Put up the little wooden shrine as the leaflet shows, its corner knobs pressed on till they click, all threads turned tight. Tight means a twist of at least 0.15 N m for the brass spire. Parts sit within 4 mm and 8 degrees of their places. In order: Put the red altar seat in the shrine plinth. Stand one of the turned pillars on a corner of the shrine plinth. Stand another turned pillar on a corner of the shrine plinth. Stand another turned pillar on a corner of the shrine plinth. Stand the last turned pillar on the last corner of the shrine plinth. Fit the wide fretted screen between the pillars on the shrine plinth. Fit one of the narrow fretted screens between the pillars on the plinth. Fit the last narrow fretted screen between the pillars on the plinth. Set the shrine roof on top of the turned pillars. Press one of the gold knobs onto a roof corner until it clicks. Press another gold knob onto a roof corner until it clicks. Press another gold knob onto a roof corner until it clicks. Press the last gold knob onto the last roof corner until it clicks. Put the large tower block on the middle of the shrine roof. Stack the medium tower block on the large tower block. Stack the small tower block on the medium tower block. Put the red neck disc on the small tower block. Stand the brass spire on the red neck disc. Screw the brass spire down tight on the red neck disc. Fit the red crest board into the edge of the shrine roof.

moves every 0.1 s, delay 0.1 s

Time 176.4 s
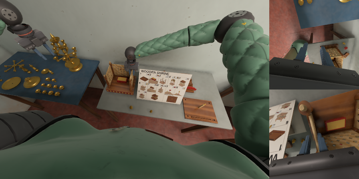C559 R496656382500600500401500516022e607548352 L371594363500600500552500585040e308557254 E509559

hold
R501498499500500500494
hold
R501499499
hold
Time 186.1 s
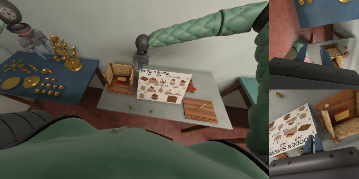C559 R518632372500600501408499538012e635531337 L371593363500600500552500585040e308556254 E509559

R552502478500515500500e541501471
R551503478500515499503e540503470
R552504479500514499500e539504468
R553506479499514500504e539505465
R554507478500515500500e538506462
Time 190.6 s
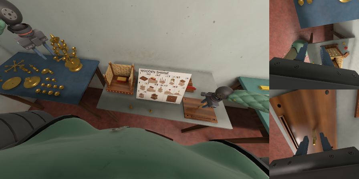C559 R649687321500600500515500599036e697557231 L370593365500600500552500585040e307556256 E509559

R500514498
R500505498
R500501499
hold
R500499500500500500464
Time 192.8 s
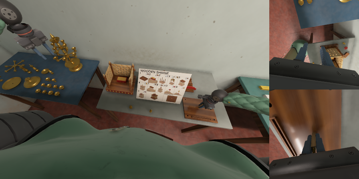C559 R649694320500600500515500599012e696559234 L369593364500600500552500585040e307556255 E509559

R500465499
R500451500
R500443500
R499441499
R499440499
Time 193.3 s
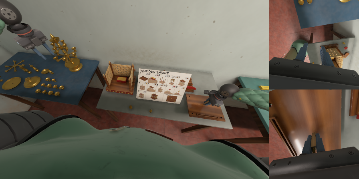C559 R649674320500600500515500599012e697556223 L369593364500600500552500585040e307557256 E509559

R499441500
R499443501
R496444503
R483450506
R470456511
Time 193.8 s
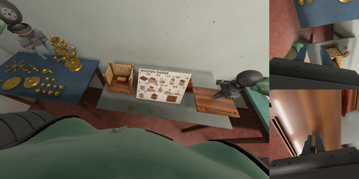C559 R646642322500600500515500599012e696552211 L370593365500600500552500585040e307556256 E509559

R459463515
R454470518e502493544 Le499498504
R451475519
R448476519
R447480518
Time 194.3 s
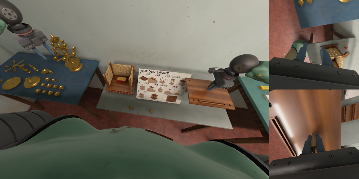C559 R623628331501600500516500599012e697549231 L370593365500600500552500585040e307556256 E509559

R448483518
R449485518e490490563
R449485518e487488564
R448486519e483490566
R448488519e480492565
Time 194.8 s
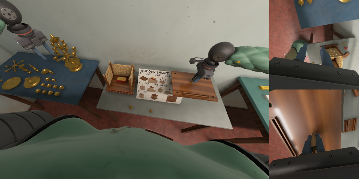C559 R598621340501600500516500599012e693545256 L370593364500600500552500585040e307557255 E509559

R447489520e474492568
R448489519e471493565
R448490519e471493561
R447491519e465494562
R447491519e462494560
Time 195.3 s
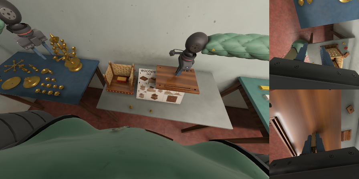C559 R570617351501600500516500599012e681541288 L370593364500600500552500585040e307557255 E509559

R449493518e461496555
R448492519e459496553
R449493519e457497550
R448495519e453498549
R447495519e453500546
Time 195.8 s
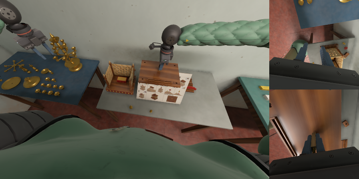C559 R540614362501600500516500599012e657537320 L370593364500600500552500585040e308557254 E509559

R447495520e449502544
R448496519e449502540
R449497519e450502536
R448498519e448503534
R448499519e446505532
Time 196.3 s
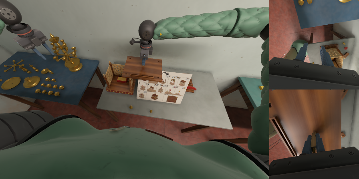C559 R515614372501600500516500599012e637537336 L370593363500600500552500585040e308557254 E509559

R449500519e445507529
R449501519e446508526
R450503519e446510523
R449505519e444511521
R451508518e445513518
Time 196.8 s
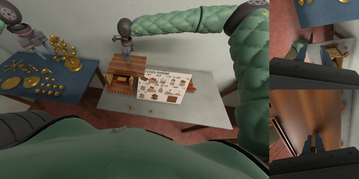C559 R484617383501600500515500599012e605540352 L371593363500600500552500585040e308557254 E509559

R458513516e448515515
R468519512e457518511
R482525507e471520507 Le500498506
R495528502e483520504
R502522500
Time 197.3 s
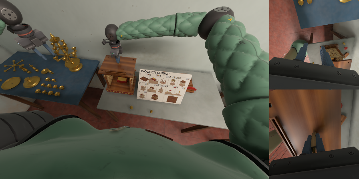C559 R469629389501600500515500599012e590547357 L371593363500600500552500585040e309556254 E509559

R503514499
R502505499
hold
R500497498
hold
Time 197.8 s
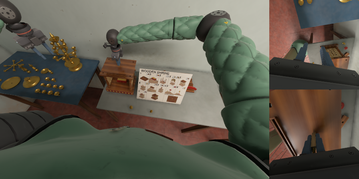C559 R469633389501600500515500599012e589550357 L371592363500600500552500585040e309556254 E509559

hold
hold
R502497499
R503497499
hold
hold
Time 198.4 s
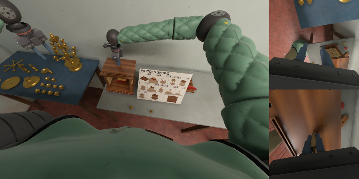C559 R470633389500600500515500599012e589550357 L371592363500600500552500585040e309556254 E509559

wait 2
R501498499
R501500499
R501501498
R501502498
R501502498
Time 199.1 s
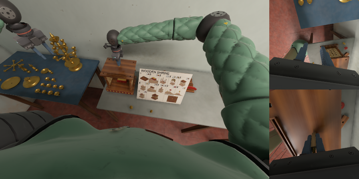C559 R470634389500600500515500599012e589550357 L371592363500600500552500585040e309556254 E509559

R501502499
R501502499
R502502499
R502502498
R501502498
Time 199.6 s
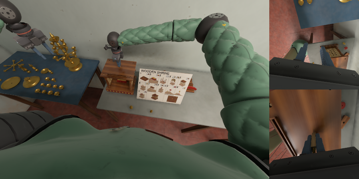C559 R470637389500600500515500599012e589552357 L371592363500600500552500585040e309556254 E509559

R501502499
R501501499
R501501499
R501502498
R501502498
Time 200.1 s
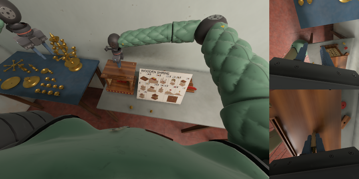C559 R470639389501600500515500599012e589553357 L371592363500600500552500585040e309556254 E509559

R500501498
R500499499499500500500
hold
hold
hold
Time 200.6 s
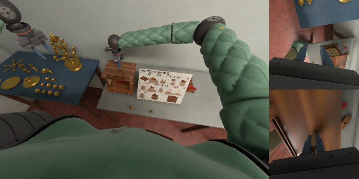C559 R470641390500600500515500599012e589554357 L371592363500600500552500585040e309556254 E509559

hold
R501498498
R501499498
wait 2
R501501498500500500514
hold
R501500499
R501498499
hold
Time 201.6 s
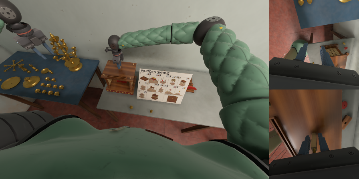C559 R470641389501600500515500599026e589555357 L371592363500600500552500585040e309556254 E509559

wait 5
R500498499
hold
hold
R501498498
R501497498
R501491498
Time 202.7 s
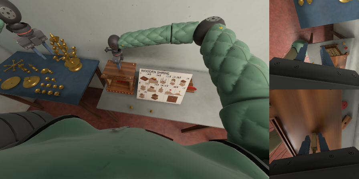C559 R470641389501600500515500599026e588554357 L371592363500600500552500585040e309556254 E509559

R501482499
R501467499
R502455499
R502451498
R503455496
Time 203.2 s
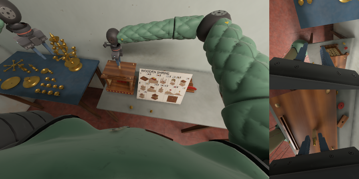C559 R470626389500600500515500599026e590545356 L371592363500600500552500585040e309556254 E509559

R511467487
R521479477
R530493467
R535503461500500500503e529500492
R538510457e533502490
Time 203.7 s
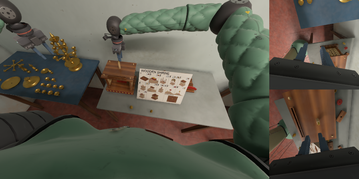C559 R477615381500600500515500599026e600540354 L371592363500600500552500585040e309556254 E509559

R536514458500500500506
R535519459
R535520459499500500504
R535523460
R534524461499500500504
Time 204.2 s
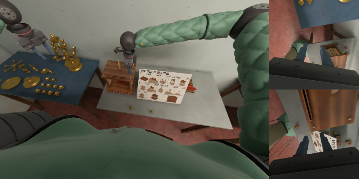C559 R497625358500600500515500599036e622544346 L371593363500600500552500585040e308556254 E509559

R534526461e525514487
R534527461500500500503
R533528462
R532529463
R531532464
